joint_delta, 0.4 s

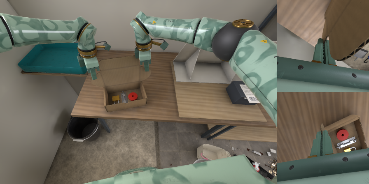R joints 95 13 -99 62 -125 106 -65, 581 -121 166, -3 -13 -99, -98 18 1, 2. L joints 107 14 -121 68 -98 89 -51, 565 141 166, -6 12 -99, -95 -30 2, 2. Torso joints 320. Base. Head -9 54. Camera 143 -11 586, 58 -9 -81, -15 -99 0

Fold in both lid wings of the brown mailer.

R478502535508487538788498 L488505521509508517798498 B500500500
